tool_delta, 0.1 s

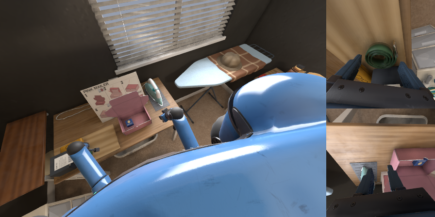R 0 707 361, -32 87 39, -77 0 -64, 36. L -545 804 118, -39 92 2, -4 0 -100, 94. Base. Camera 861, 0 86 51, 100 0 0

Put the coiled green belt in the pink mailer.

R500500500 L503500515500500500500 B500500500
